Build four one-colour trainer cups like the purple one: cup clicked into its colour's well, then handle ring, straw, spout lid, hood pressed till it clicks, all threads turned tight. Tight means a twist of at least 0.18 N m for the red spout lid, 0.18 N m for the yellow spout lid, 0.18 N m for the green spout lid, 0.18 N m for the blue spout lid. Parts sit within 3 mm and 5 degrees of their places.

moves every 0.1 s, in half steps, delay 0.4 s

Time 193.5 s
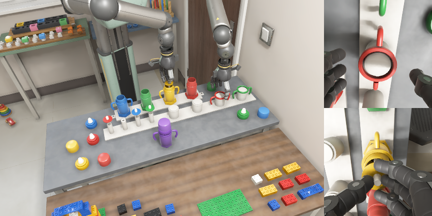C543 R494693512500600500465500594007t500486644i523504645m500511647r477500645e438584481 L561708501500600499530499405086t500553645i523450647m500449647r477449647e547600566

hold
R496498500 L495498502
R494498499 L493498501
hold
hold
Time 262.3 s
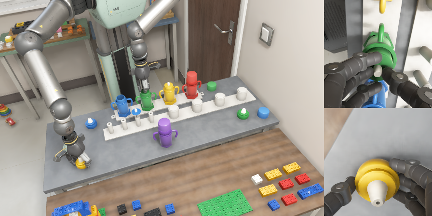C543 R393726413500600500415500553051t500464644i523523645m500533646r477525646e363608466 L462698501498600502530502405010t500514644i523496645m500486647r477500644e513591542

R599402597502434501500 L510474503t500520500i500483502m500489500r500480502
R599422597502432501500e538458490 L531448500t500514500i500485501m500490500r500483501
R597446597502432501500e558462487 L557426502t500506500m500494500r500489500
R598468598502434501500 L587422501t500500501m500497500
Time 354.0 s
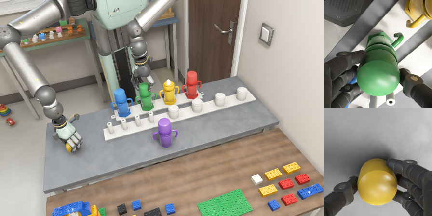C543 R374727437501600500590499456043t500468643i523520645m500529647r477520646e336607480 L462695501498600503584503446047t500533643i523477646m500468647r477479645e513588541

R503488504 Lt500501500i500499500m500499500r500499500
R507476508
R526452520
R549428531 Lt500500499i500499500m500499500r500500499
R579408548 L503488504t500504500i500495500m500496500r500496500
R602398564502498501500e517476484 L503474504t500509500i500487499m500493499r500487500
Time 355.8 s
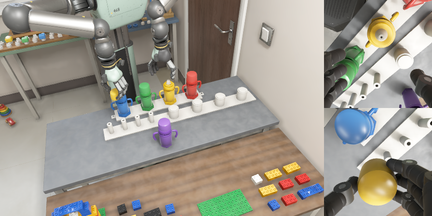C543 R436679475500600499592500460043t500468643i523520645m500529647r477520646e368583467 L491678504499600502584502446086t500553645i523450646m500450647r477450646e533575556

R614500572498496499500e629504529 L639500518498500499500e532504543
R612500572e623506539 L636500514e527508536
R602500564501498498500e608508543 L626498512e525522526
R585508554501498498500e589512542 L608500512499500497500e519526516
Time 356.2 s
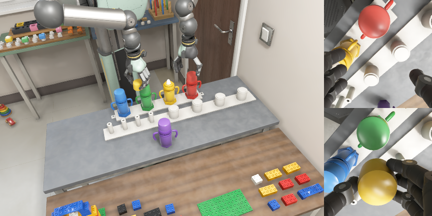C543 R461679491500600500593500462043t500468643i523520645m500529647r477520646e398580466 L522677507499600501584501446085t500552645i523450646m500450647r477450646e546574569

R555526537501498498500 L573506510
R526542520 L538510505
R505538507t500543481m500466486 L511506501
R497526501
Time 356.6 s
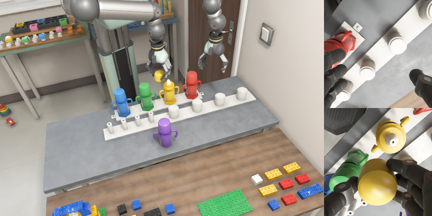C543 R486680506500600500593500464043t500468643i523520645m500529647r477520646e425581475 L552678510499600500584501446085t500552645i523450646m500450647r477450646e553576578

R496514500 L496498500
hold
hold
hold
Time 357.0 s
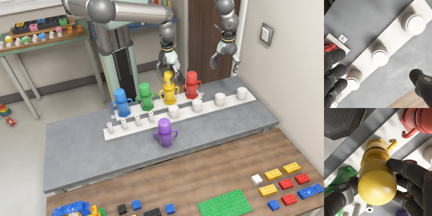C543 R495687512500600500594500465043t500468644i523520645m500528647r477520646e435586479 L564680511500600500584500446085t500552645i523450646m500450647r477450646e555578580

hold
hold
R496498498t500546479i500477490 L494498499
R495498497 L492496498
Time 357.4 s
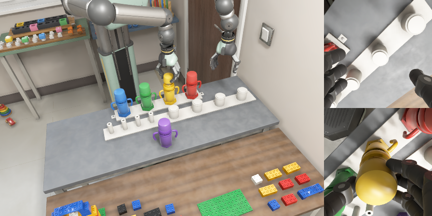C543 R494689512500600500594500465044t500467644i523519645m500528647r477520645e435588479 L564680511500600500584500446085t500552645i523450646m500450647r477450646e555578580

R495498497
hold
hold
R496504503499500497500
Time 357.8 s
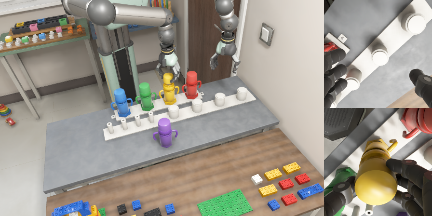C543 R494689511500600500594500465045t500466644i523519645m500529647r477520645e435588479 L564680511500600500584500446085t500552645i523450646m500450647r477450646e554578580

R496508504
R496514504499500497500
R496520503
R496522503
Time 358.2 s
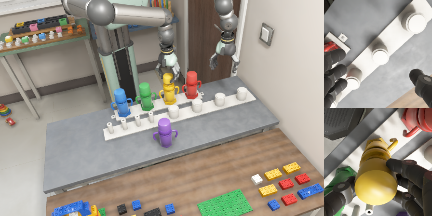C543 R494689511501600500594500465046t500466645i523519645m500529647r477520645e435588479 L563679511500600500584500446085t500552645i523450646m500450647r477450646e554578580

R496518503
R497518501
R497520501
R497524501
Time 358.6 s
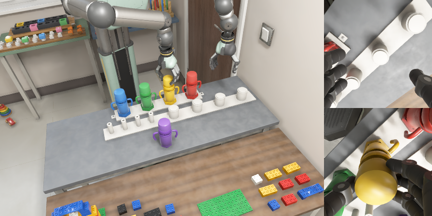C543 R494693511502600500594498465046t500465645i523519645m500529647r477520645e435590478 L563679511500600500584500446085t500552645i523450646m500450647r477450646e554578580

R497530501t500548475i500478491m500468489r500477491
R497532501
hold
R495526502e505510503
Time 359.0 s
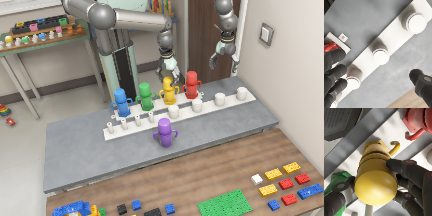C543 R494695511503600499594497465046t500465645i523519645m500529647r477520645e435592478 L563679511500600500584499446085t500552645i523450646m500450647r477450646e554578580

R495520502
R495512502 L500500500
R495506502
R495504502
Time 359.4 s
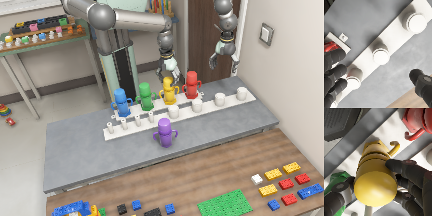C543 R494696511503600499594497465046t500465644i523519645m500529646r477520645e435593478 L563679511501600500584499446085t500552645i523450646m500450647r477450646e554579579

hold
hold
hold
R497502501
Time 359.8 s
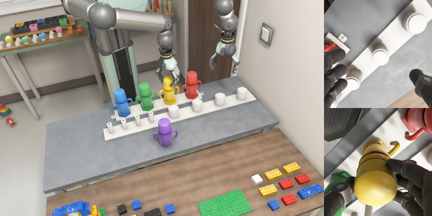C543 R494695511503600499594497465047t500465644i523519645m500529647r477520645e435592478 L563680511500600500584500446085t500552645i523450646m500450647r477450646e554579579

R497498501
R497496501
hold
R497496501
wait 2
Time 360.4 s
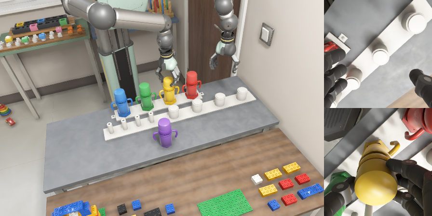C543 R494695511503600499594497465047t500465644i523519645m500529647r477520645e435591478 L563680511500600500584500446085t500552645i523450646m500450647r477450646e554578580

Rt500527492i500488496m500483496r500488496
Rt500501500i500499500m500499500r500499500
Rt500499500i500501500m500501500r500501500
hold
Rt500501500i500501500r500501500
R497496501t500500499m500501500
R497488501t500497500i500505500m500505500r500505500
R497474501t500492500i500514500m500509499r500514500
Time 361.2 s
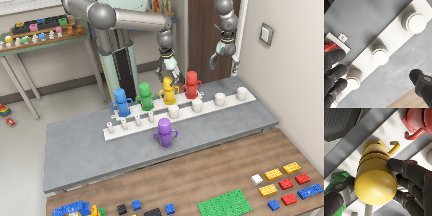C543 R494695511503600500594497465051t500462644i523521646m500531647r477522646e435591478 L563680511500600500584500446085t500552645i523450646m500450647r477450646e554578580

R496448500t500487500i500522500m500511499r500523499
R497426501t500487500i500520500m500511499r500520500
R497414501t500488500i500516500m500511500r500515500e488446505
R496416503501500503500i500510500r500508500e490436511
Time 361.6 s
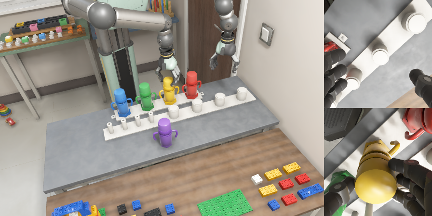C543 R494694511502600500594498465054t500461644i523523646m500533647r477524646e435591478 L563680511500600500584500446085t500552645i523450646m500450647r477450646e554578580

R497440501t500496500m500505500r500504500e497446514
R499466502501500503500t500499500e501466512
R497486501t500501500e503484508
Rt500502500
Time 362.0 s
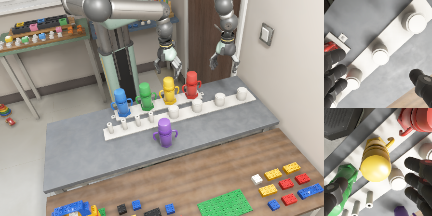C543 R494680511502600500594498465080t500448644i523545646m500545646r477546646e432582478 L563680511500600500584500446085t500552645i523450646m500450647r477450646e554578580

Rt500503500
hold
hold
hold
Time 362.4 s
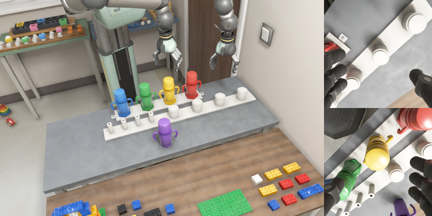C543 R494671512501600500594499465087t500445644i523550646m500550646r477550646e432573481 L563680511500600500584500446085t500552645i523450646m500450647r477450646e554578580

R497500501
R499500502
hold
hold
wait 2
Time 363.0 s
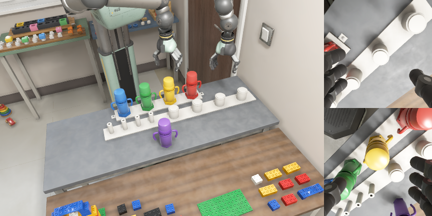C543 R494671512501600500594500465085t500448644i523550646m500550646r477550646e432573481 L563680511500600500584500446085t500552645i523450646m500450647r477450646e554578580

hold
hold
hold
hold
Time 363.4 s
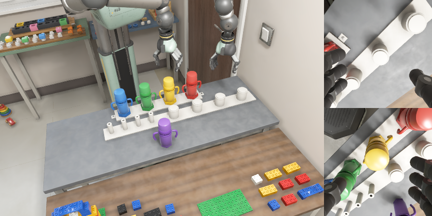C543 R494671512501600500594500465085t500448644i523550646m500550646r477550646e432573481 L563680511500600500584500446085t500552645i523450646m500450647r477450646e554578580

hold
hold
hold
hold
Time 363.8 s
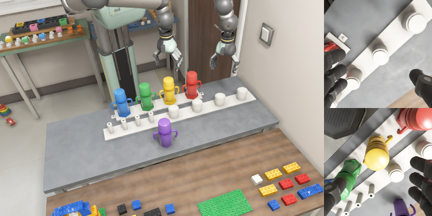C543 R494671512501600500594500465085t500448644i523550646m500550646r477550646e432573481 L563680511500600500584500446085t500552645i523450646m500450647r477450646e554578580

done
